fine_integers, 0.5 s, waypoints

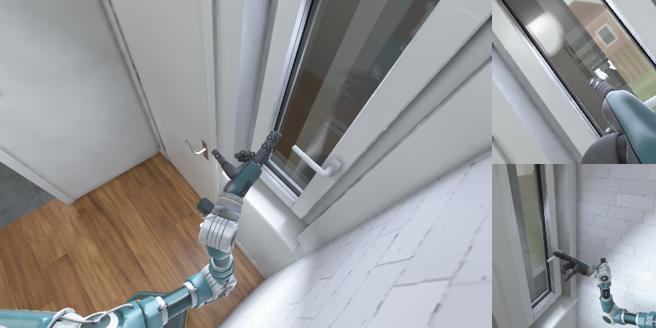R 508 -436 1572, 94 34 -4, 33 -87 37, 96, tips 15 -12 123, 27 143 97, 4 155 100, -10 36 101, -20 39 94. Camera 155 -440 2050, 53 -4 -85, 6 -99 9
50774,-43611,157173,20996,7996,21661,9600,1506,-1229,12299,2673,14330,9698,442,15523,10019,-976,3577,10116,-2047,3879,9422

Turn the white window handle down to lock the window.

51515,-52142,153628,21963,9302,21720,9600,1492,-1200,12307,2711,14333,9717,442,15653,9836,-939,3552,10220,-1914,3855,9370
